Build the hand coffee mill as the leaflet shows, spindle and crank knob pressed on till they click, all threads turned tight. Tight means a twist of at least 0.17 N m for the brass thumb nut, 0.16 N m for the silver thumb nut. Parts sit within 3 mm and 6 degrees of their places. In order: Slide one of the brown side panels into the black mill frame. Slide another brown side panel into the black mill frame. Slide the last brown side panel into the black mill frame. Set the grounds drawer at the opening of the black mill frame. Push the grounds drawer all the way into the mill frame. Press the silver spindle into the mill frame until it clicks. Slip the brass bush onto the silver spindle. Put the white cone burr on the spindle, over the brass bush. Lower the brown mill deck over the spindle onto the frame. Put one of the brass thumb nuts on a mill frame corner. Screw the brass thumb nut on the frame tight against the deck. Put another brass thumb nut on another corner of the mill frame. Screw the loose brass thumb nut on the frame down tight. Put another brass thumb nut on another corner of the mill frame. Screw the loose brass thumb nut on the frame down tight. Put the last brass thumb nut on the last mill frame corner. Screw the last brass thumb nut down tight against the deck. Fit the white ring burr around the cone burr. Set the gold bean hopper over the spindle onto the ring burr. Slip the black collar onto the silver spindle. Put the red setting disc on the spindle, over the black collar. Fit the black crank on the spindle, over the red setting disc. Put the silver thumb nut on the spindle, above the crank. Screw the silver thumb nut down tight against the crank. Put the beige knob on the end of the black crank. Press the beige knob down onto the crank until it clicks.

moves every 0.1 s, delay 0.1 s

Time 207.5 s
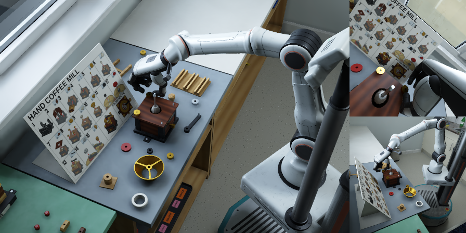C548 R477824570501600499407501536017t523538655i525591656m509562605r486558594l470555584e594723516

R491499488t502504499
R492499491t502505499
R507499492t502506498
R523499493t501505499
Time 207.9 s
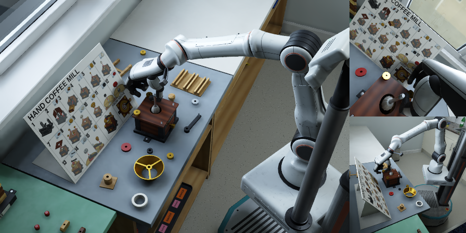C548 R474824565501600500407501536015t525540655i525592656m509562605r486558594l470555584e594723514

R522498500t500501500
R511499508t499498500
R507499512
R509499514t499498500
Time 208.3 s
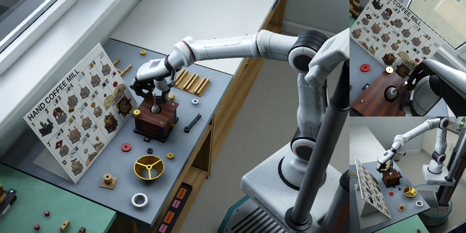C548 R481824565500600500407500536015t525542654i525595657m509562605r486558594l470555584e598722513

R512500512i500496499
R511500509i500494499
R496500509i500493498
R480500508i500494498
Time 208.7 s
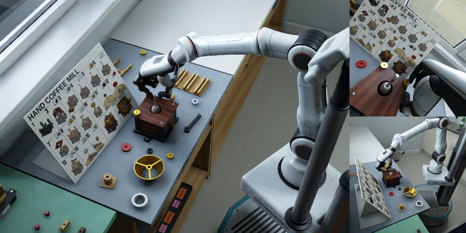C548 R484824571501600500407501536016t524540654i524594657m509562605r486557594l470555584e598722514

R481500500i500498499
R490499491i500501500
R495498487
R494499487t503503500i500502501
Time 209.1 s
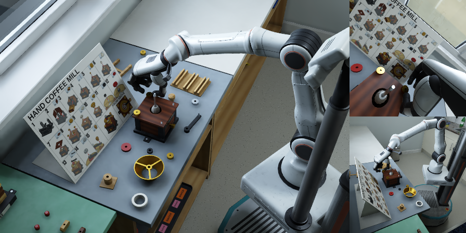C548 R477824570501600500407501536017t522538655i525591656m509562605r486558594l470555584e594723516

R492499488t504505500
R493499490t504506499
R506498491t503507499
R522499492t501503499
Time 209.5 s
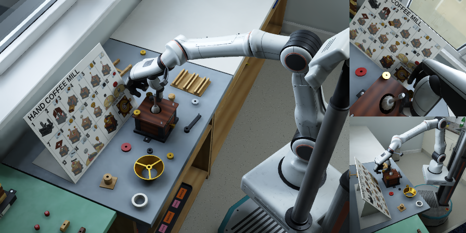C548 R474824565501600500407501536015t526541655i525592657m509562605r486558594l470555584e594723514

R520498495t499499500
hold
hold
Rt499499500
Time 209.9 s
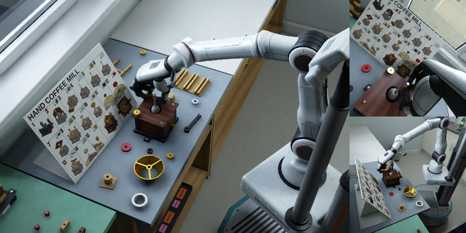C548 R480824563500600500407500536015t525542655i525593657m509562605r486558594l470555584e599722512

hold
R502499501
R503499506500500501500
R505499511
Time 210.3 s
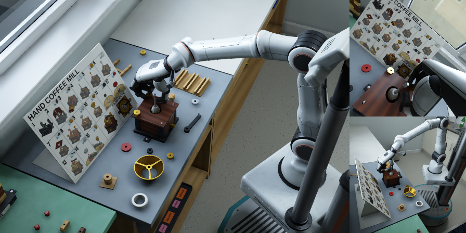C548 R481824563501600500407501536015t524541655i525593657m509562605r486558594l470555584e599722513

R507499513
R510499514i499498499
R513500513
R509500510i500493498
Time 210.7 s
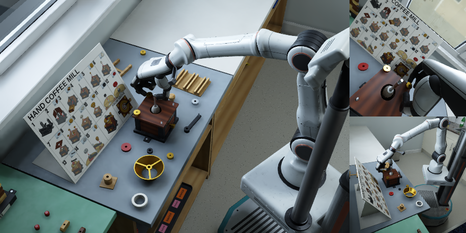C548 R483824569500600500407500536017t524541655i524597658m509562605r486558594l470555584e599722513

R492499509i501493498
R479499506i500494498
R483500498i500499500
R493499490i500502500
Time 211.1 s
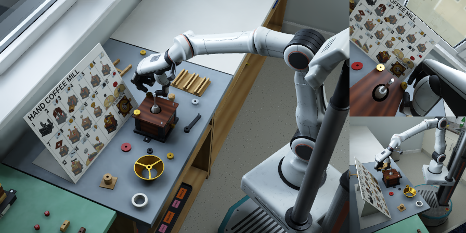C548 R478824572501600499407501536015t524540655i525590656m509562605r486558594l470555584e594723516

R496498487i500502501
R494499487t503504499
R491499489
R494499491t503507499
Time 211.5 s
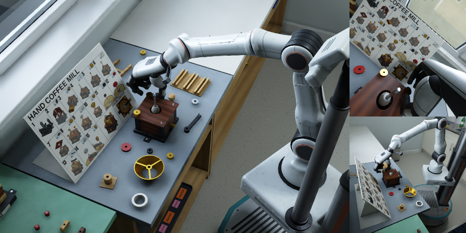C548 R476824567500600499407500536018t524538655i525592657m509562605r486558594l470555584e594723515

R510498491t502506499
R523498493t501505499
R520498502t499499500
R510500509
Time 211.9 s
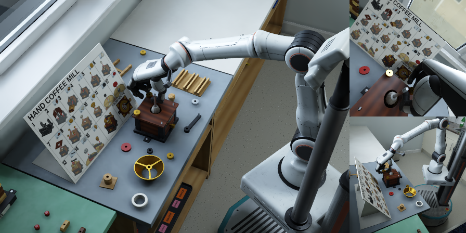C548 R480824564500600500407500536012t526544654i525592657m509562605r486557594l470555584e599722512

R507500513t499497500
R507500514i499498499
R501500513i499496498
R496500508500499500500i500494498
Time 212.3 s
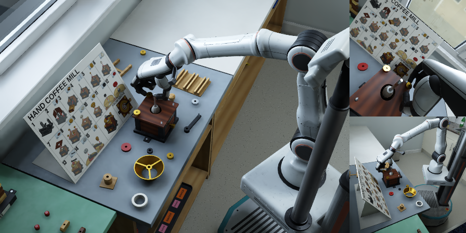C548 R482824569500600500407500536016t525541654i524595657m509562605r486557594l470555584e598722514

R494499498500492500500i500497499
R495499492500486500500i500499500
R498499494500484500500i500501500
R500499498500483500500
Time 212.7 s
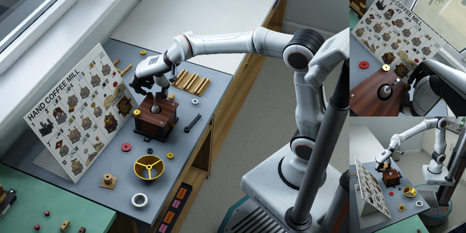C548 R479824568501600500402501522015t525541654i524591656m509562605r486558594l470555584e595723516

R500499500500483501500
R501499500499483501500
R501499500499483501500
R501499500499483500500
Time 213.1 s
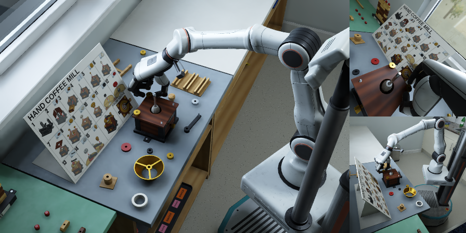C548 R479824567500600500400500496015t525541654i525592656m509562605r486558594l470555584e592725520

R500499500499484500500
R501500500499484500500
R501500500499483500500
R501499500500483500500
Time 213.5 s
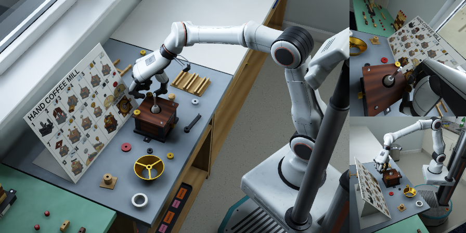C548 R479824567500600500405500470015t525541654i525592656m509562605r486558594l470555584e587727525

R501499500500484500500
R501499499499486500500
R501499500499492500500
hold
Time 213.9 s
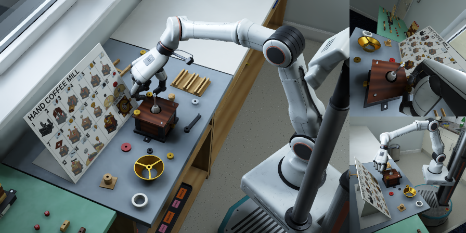C548 R478824567500600500414500449015t525541654i525592656m509562605r486558594l470555584e583730529

hold
Rt500504500i500497500
Rt500509500i501491500
Rt500503499i500497499r500500499
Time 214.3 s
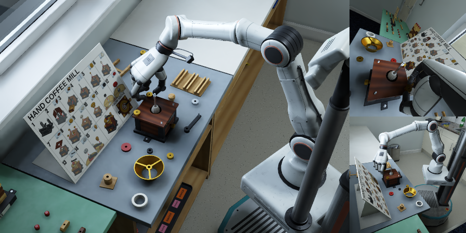C548 R478824567500600500414500449010t525545655i525589656m509562605r486558594l470555584e583730529

Rt501509496i502492496m500500496r499500496l500501497
Rt502517491i503485491l501501496
R501499499t502521490i503482490m500500495r500500496l501501496
R501498499500503500500m500500495r500500496l501501496
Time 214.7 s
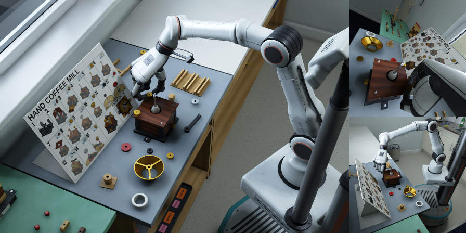C548 R479825568500600500414499449005t525547653i525586655m509562601r486557590l470556581e583730529

R501497499500510500500t503522491i504480491r500501496
R500497499500515500500m500500496r500501496l500501497
R500498500501518500500i504480490m500500496r500501496l500501497
R501498500501519500500m500500496r500501496l500501497
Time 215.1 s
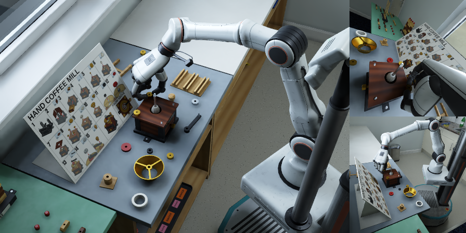C548 R479824567500600499406500467005t524548654i528585655m509562595r486558584l470558576e587728525

R501498500501518500500t504522489m500500496r500501496l500501497
R500498500501518500500i501481490m500501496l500501497
R501498502501519501500t504520490i501483491r499501497l500501498
R501498503501519501500t504521489i502482490m500501498r499502498
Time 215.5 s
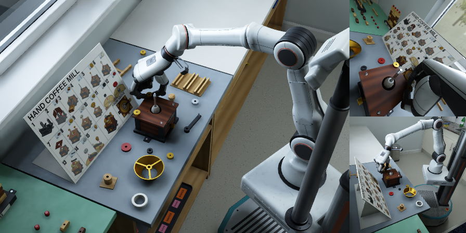C548 R479825567500600499400500494004t524549653i526584655m509563590r486559580l469559573e592725520

R501498503501518500500t504521490
R501497503500516500500
R502497504501510500500
R502497504
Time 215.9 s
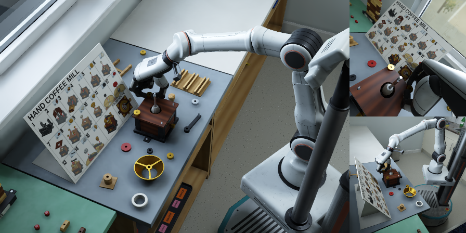C548 R479825566500600499401500516004t525549653i525584655m509564589r486561579l469559572e595723517

hold
hold
R502498504500508501500
R502497504500515501500
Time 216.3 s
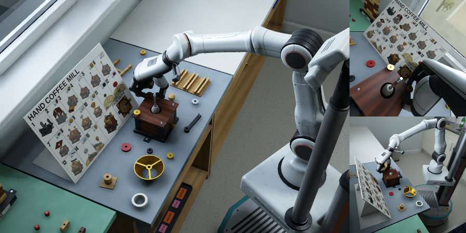C548 R479825567500600500402500520004t525549653i525584655m509564589r486561579l469559572e595723516

R502497504500511500500
hold
hold
R501499500500500500500
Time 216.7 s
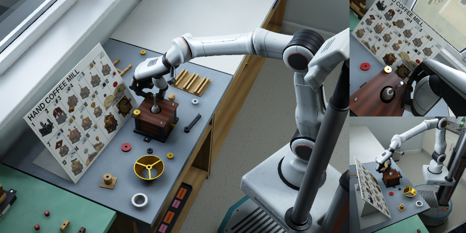C548 R479825566501600499404501529004t524549653i525584655m509564589r486561579l469559572e596723515

hold
hold
hold
R501499500500500500500
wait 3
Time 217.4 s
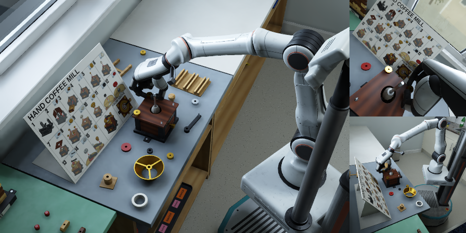C548 R479825566501600500404501528003t524549653i526583654m509564589r486561579l469559572e596723515

R501499500500500500500
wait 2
Rt505520490i503484492r500501500
Rr501501500
R501498502t503511495i502491496r501500500l499500500
R502497505500502501500t500501500i500499500
R503497506t500499500i500501500
Rt499499499
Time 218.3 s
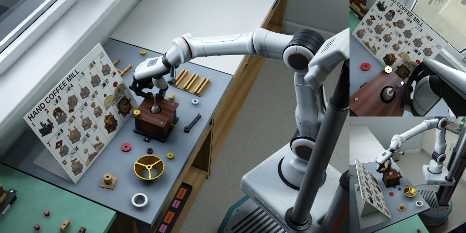C548 R479825566500600499404500529006t524547654i526585655m509564589r487561580l467559572e596723515

Rt500499499i500501499r499500500l501500500
Rt499498499i499502499
Rt499491502i498508500m500499505r499498503l502498503
Rt499489503i498510501m500498510r500499505l501499505
Rt500492501i499509501m500497511r500496507l501498505
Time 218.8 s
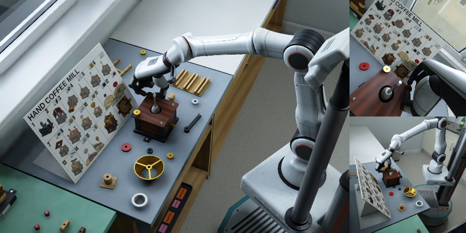C548 R479824568500600500404500529015t523541654i525592655m509563592r486559582l469558574e596723515

Rt501498500i500503501m499500509r500498508l502496505
Rm499501506r500499506l501497505
Rt500501500m500501504r500501505
Rr500500503l501500502
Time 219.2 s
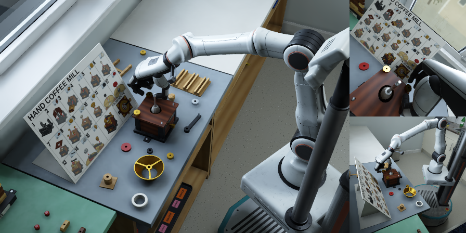C548 R479824568500600500404500530022t524536655i524597656m508562604r486557590l470555581e596723515

Rr500500503l501500502
hold
Rl500501502
hold
R501495500
R501489500
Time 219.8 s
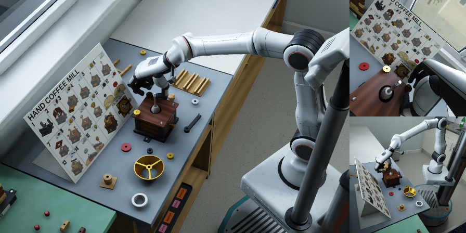C548 R479824567500600499404500530021t524537655i524597656m509562605r486557594l470555584e596723515

R502480497t500501500i500499500
R505469492t500504499i500496499m500500498r500500498l500500498
R508461486t500501500i500499500m499500500r500500499l501500500
R510458479500501500500m500500501l500500501
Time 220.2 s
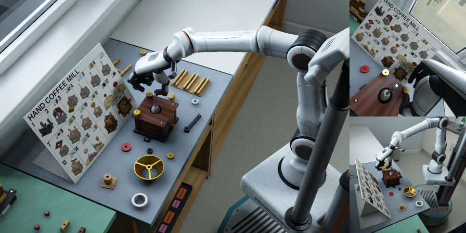C548 R480814565500600500405500530018t524539654i524595656m509562604r486557593l470555584e602721511

R513460471500503500500r500500501
R517467464500505499500
R520478459500507499500
R521489455499510499500
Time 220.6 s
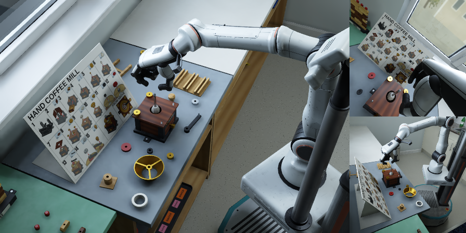C548 R486798552499600500407499535019t524538655i524596656m509562605r486557594l469555585e616719503

R521497453499512499500
R522503452499513499500
R521511454499514499500
R519521458499515499500
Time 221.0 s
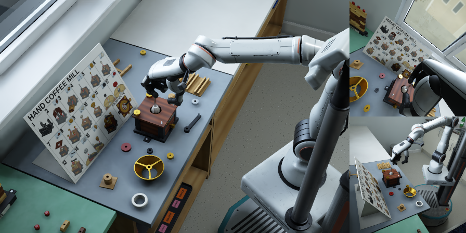C548 R496798532499600500415499553020t524538655i524596656m509562605r486557594l469555585e629720501

R516531464500514499500
R513540471500514499500
R510545477499513499500
R508547481499512499500
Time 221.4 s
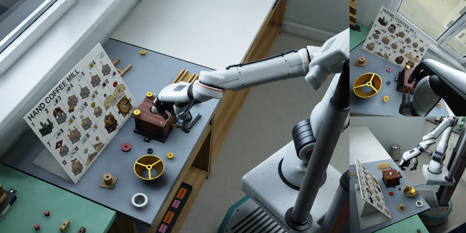C548 R502812517499600501429498570020t524538655i524596656m509562605r486557594l469555585e628720504

R507542485499511499500
R506532490499508499500
R504521493499505500500
R502511497499503500500
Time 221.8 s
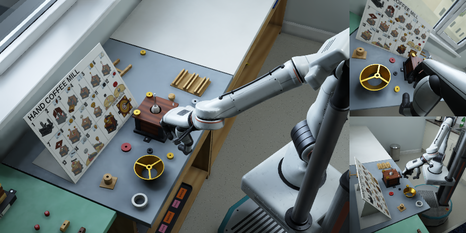C548 R505829512500600501440499580020t524538655i524596656m509562605r486557594l469555585e620720504

R502505498
R501502499
R501501500500500500500
hold
